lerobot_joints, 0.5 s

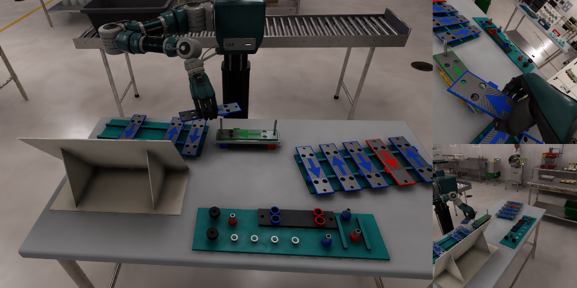R joints 87 59 -87 132 62 -65 60, 448 -78 148, -5 10 -99, 93 37 -1, 50, tips 15 15 124, 21 80 125, 4 80 125, -12 80 122, -27 76 109. Torso joints 706. Base. Camera 1315 31 751, -75 -8 -66, -8 100 -4
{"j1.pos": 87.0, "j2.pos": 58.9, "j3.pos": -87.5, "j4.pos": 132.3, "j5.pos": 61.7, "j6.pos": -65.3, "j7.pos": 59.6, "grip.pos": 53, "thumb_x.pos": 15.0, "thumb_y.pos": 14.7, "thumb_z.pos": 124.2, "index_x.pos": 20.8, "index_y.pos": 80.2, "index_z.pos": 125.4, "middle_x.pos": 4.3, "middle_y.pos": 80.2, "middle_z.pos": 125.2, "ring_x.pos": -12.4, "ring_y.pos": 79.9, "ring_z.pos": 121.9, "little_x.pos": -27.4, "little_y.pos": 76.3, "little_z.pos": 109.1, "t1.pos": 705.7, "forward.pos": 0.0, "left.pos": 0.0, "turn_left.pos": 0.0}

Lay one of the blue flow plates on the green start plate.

{"j1.pos": 87.7, "j2.pos": 31.0, "j3.pos": -88.4, "j4.pos": 126.4, "j5.pos": 51.4, "j6.pos": -87.0, "j7.pos": 94.4, "grip.pos": 37, "thumb_x.pos": 15.9, "thumb_y.pos": 39.7, "thumb_z.pos": 119.1, "index_x.pos": 20.5, "index_y.pos": 66.5, "index_z.pos": 123.4, "middle_x.pos": 3.8, "middle_y.pos": 73.2, "middle_z.pos": 124.2, "ring_x.pos": -12.2, "ring_y.pos": 76.7, "ring_z.pos": 121.5, "little_x.pos": -27.3, "little_y.pos": 76.1, "little_z.pos": 109.1, "t1.pos": 704.9, "forward.pos": 0.0, "left.pos": 0.1, "turn_left.pos": 0.0}
